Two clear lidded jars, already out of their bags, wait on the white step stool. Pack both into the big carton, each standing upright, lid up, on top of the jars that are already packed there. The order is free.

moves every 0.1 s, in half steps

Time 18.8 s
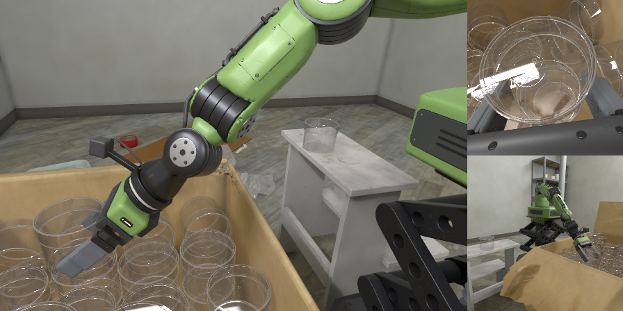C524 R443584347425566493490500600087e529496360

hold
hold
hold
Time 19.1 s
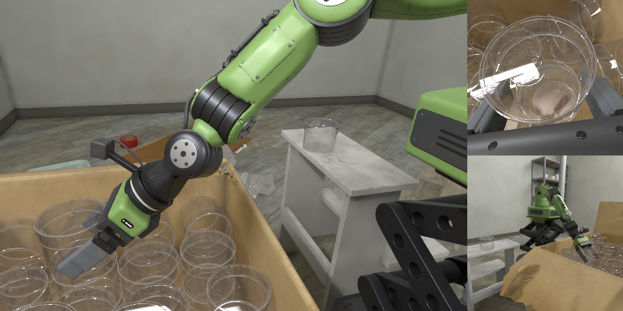C524 R443584347425566493490500600087e529496360

hold
R503496501
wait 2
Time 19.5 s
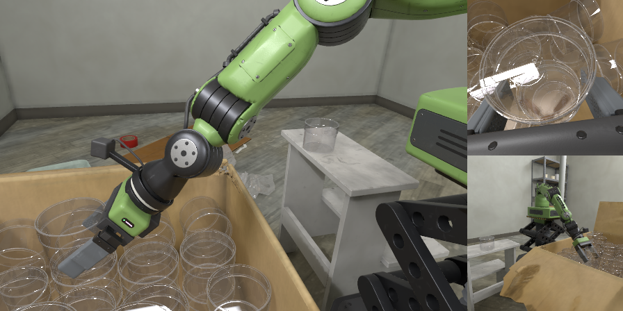C524 R443584347425566493490500600087e529496360

R502496499
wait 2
R502500499
R502504499
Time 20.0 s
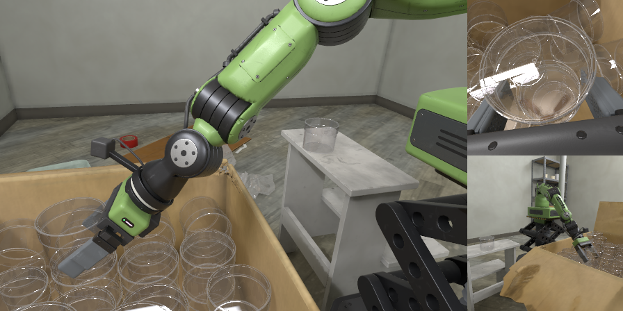C524 R443584347425566493490500600087e529496360

R502508499
R502508499
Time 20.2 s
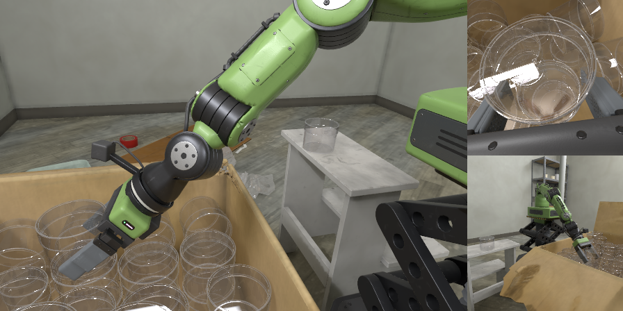C524 R443585347425566493490500600087e529497360

R502508499
R502508499
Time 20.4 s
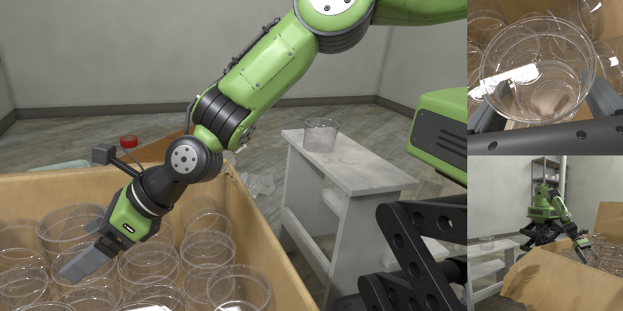C524 R443586347425566493490500600087e529498359

R502506499
R502506499
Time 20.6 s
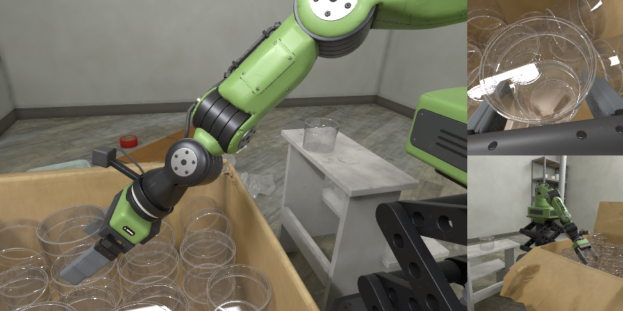C524 R443587347425565492490500600087e530500359

R504510499
R502496499500500500500
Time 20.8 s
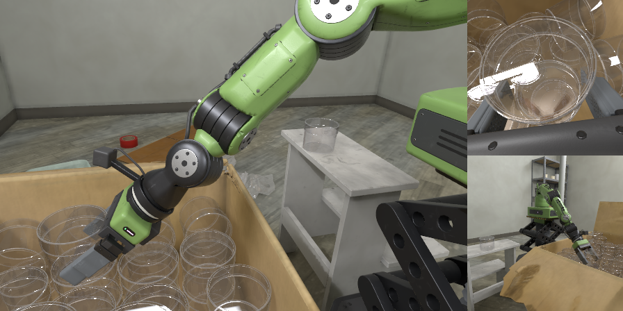C524 R443587347424565492490500600087e530500359

hold
hold
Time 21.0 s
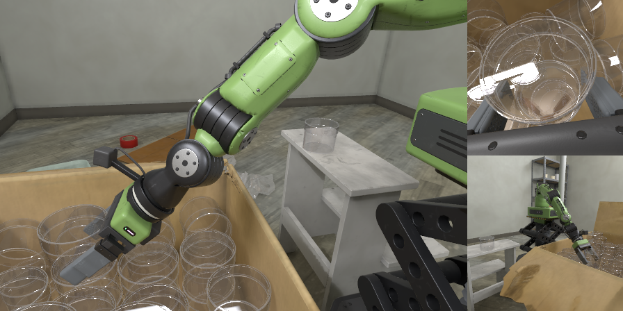C524 R443587347425565492490500600087e530500359

hold
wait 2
R502498499502500499510
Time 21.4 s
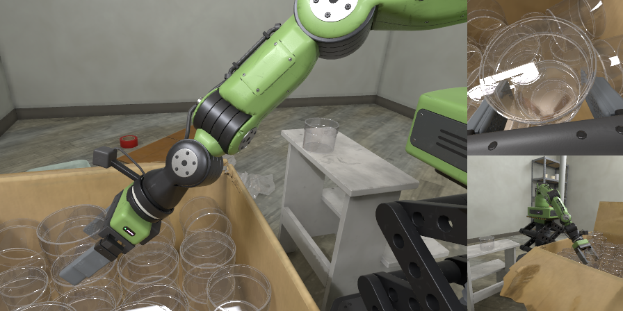C524 R443587347425565492490500600087e530500359

hold
hold
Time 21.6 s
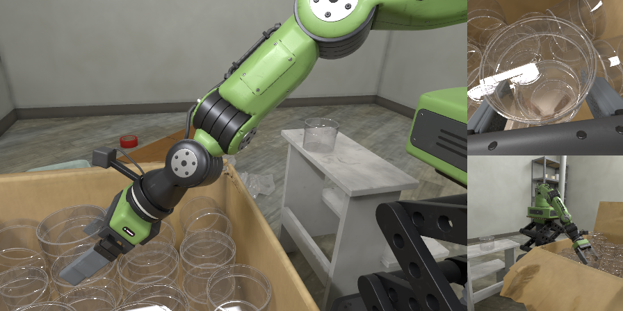C524 R443587347425565493490500600087e530500359

hold
hold
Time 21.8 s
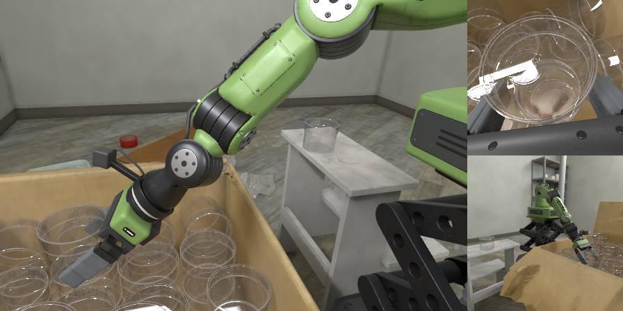C524 R443587347425565493490500600094e530500359

R502496499
R504494501
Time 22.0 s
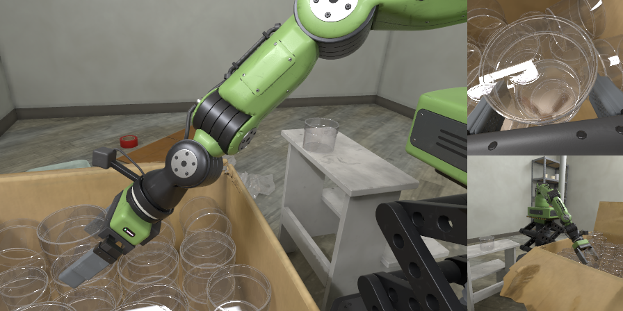C524 R443587347425566493490500600094e530500359

R518482502
R537466503
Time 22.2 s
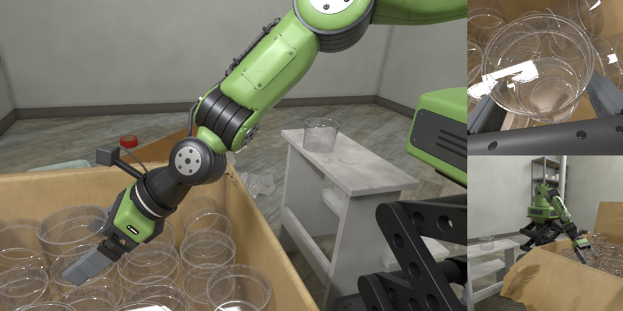C524 R445585348425565493490499600094e530498360

R558446507
R574436511
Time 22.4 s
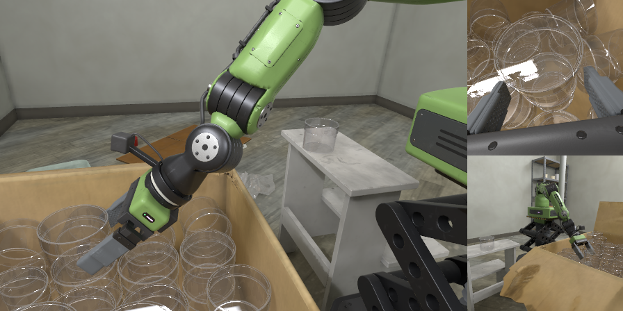C524 R451580348425565493490499600094e529490364

R584434527500504500500
R588440544499510498500e520418548
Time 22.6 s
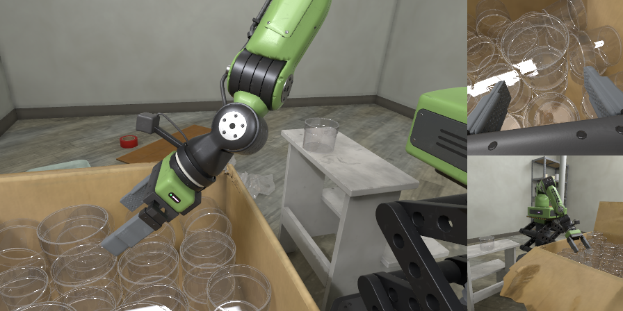C524 R460574351425565495492499600094e531480370

R588450562499516498500e526428548
R587460575500518500500e532444552
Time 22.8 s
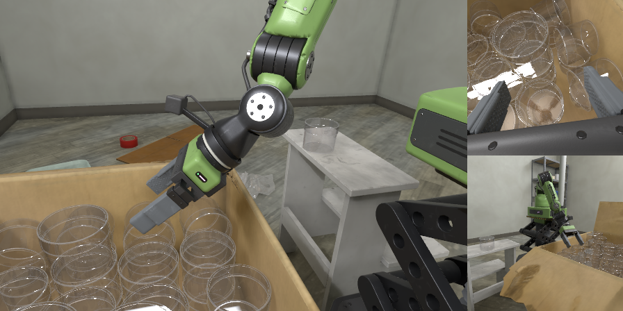C524 R469569358425566499498500600094e533472375

R585470582500520500500e535460555
R584476584500522500500e537470555
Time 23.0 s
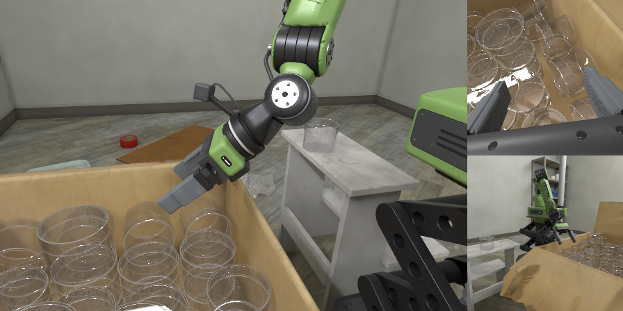C524 R478566366425566504505500600094e537468380

R586480586500522500500e543478559
R589486587500520500500e548486563
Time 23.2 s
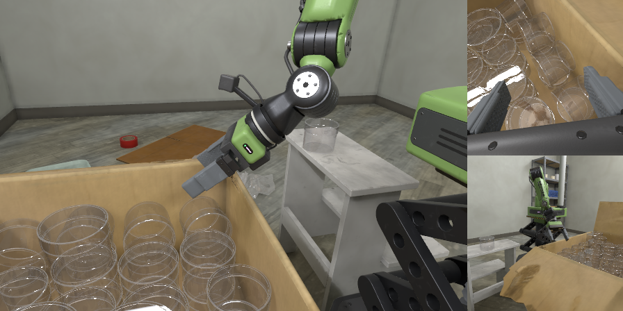C524 R487565375425566510513500599094e541465386

R587492588500520500500
R587496588500520500500
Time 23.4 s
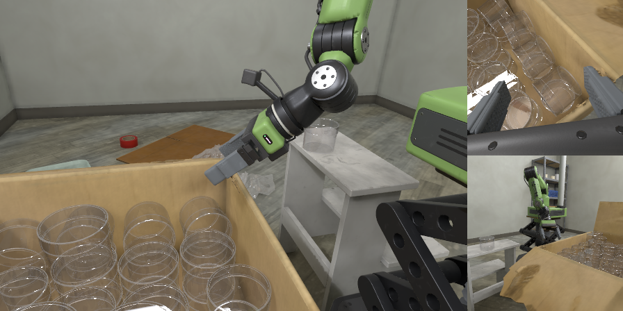C524 R495564384426566515520500598094e547464393

R589500587500522500500
R589500587501522502500
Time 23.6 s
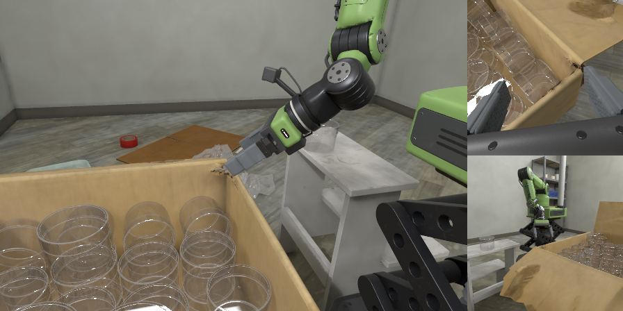C524 R504564392428566521528500596094e554466400

R589502587501520502500
R589500587501520502500
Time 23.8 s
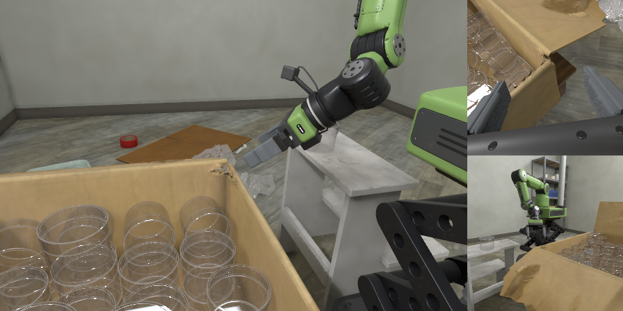C524 R513565401429566526534500594094e564468408

R588500585500520500500
R588500583500520500500
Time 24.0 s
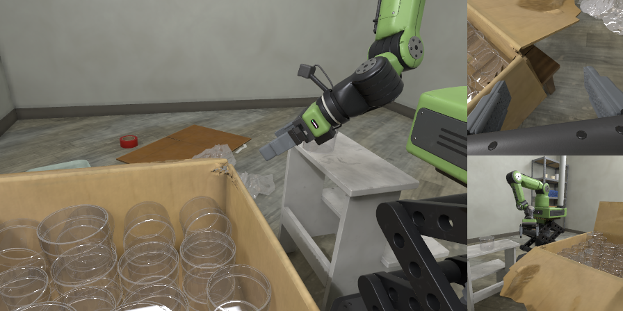C524 R522565410432566531541500591094e574470414

R588502585500520500500
R588502585501520502500
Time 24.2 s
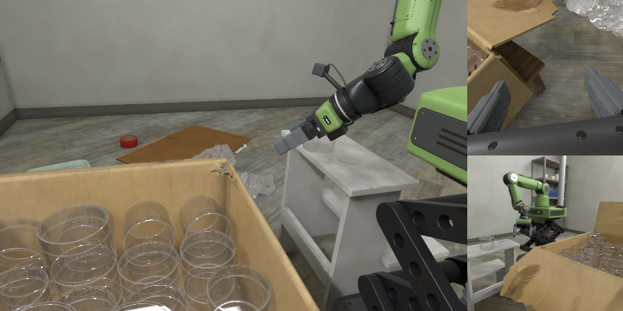C524 R531565419434566536547500588094e583470417

R591500586501522502500
R590500584500522500500
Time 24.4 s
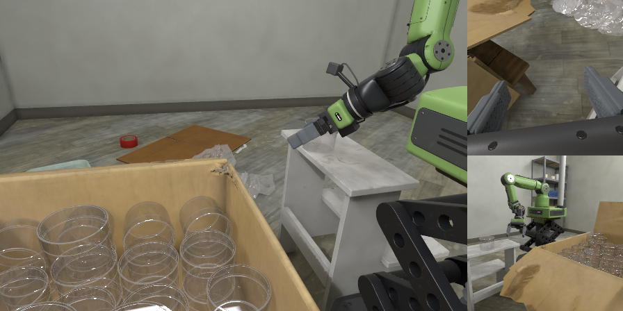C524 R541565427437566541554500584094e593471419

R588500585500522500500e560488506
R588500583500520500500e552490502
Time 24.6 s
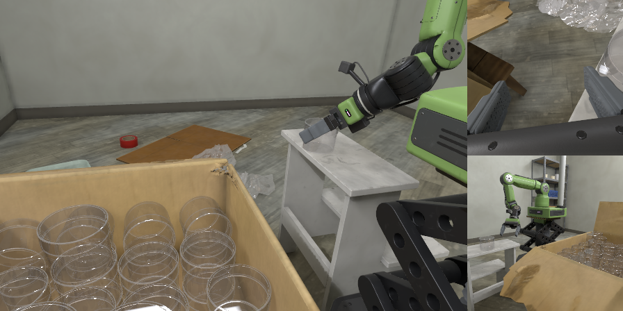C524 R549566436440566545560500580094e599469420

R585500582500520500500e549488501
R581498577502518499500e540490500
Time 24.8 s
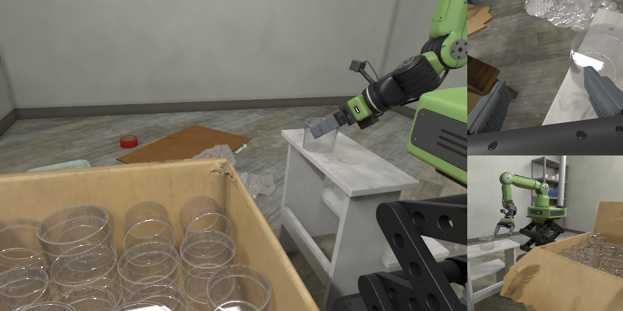C524 R558566444443566549565500576094e604468420

R571500566502516499500
R560498555500514500500
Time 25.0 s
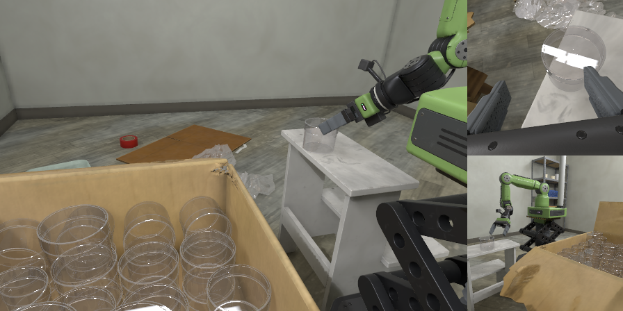C524 R565566451446566552569500572094e608468420

R547498542500512500500
R538498533500510500500
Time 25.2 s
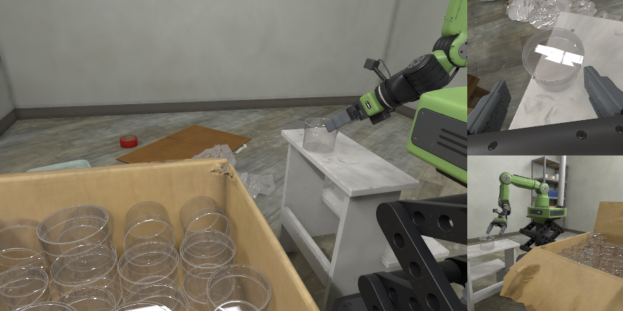C524 R570566455448566554572500569094e610467420

R522498520
hold
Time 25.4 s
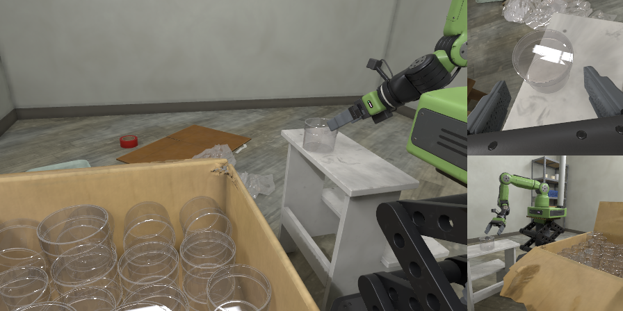C524 R571566457448566555573500568094e612467420

hold
hold
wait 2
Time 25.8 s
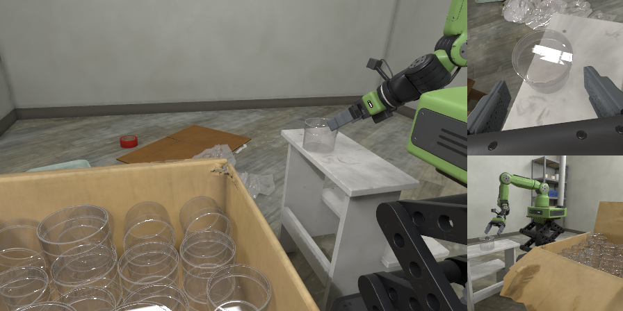C524 R571566457449566555573500568094e612467420

R499500496
hold
